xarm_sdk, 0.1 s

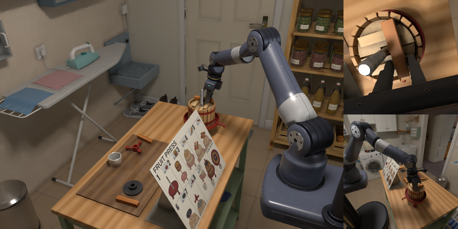R 529 -389 188, 19 -2 -98, -5 -100 1, 29. Base. Camera 127 928 942, 36 -77 -52, -91 -40 -3
arm.set_servo_cartesian([528.6, -389.1, 188.2, 179.6, -10.9, -2.7])
arm.set_gripper_position(222)
base.move(0.0, 0.0, 0.0)

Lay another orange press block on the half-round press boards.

arm.set_servo_cartesian([525.4, -387.6, 205.6, 179.6, -10.8, -2.7])
base.move(0.0, 0.1, 0.0)
